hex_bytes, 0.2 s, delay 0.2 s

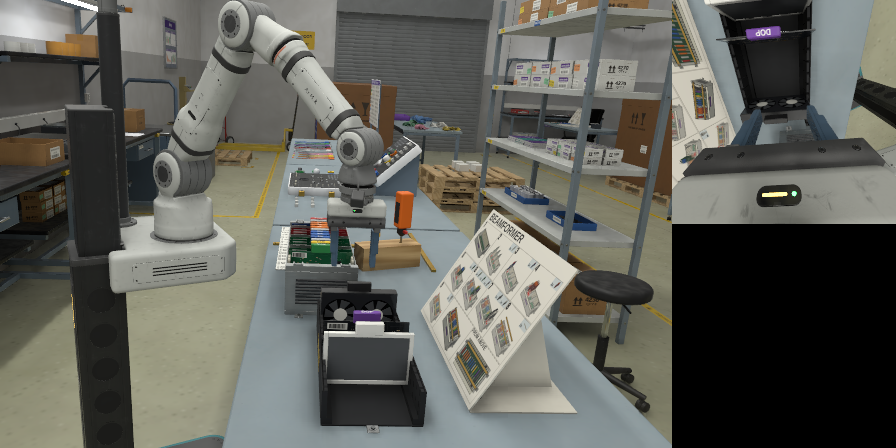R 51 352 1057, 0 100 1, -100 0 -5, 64. Base. Camera 549, 1 26 97, 100 -5 0

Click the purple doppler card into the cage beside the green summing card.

9DB7AC8AC8008008006A2800800800
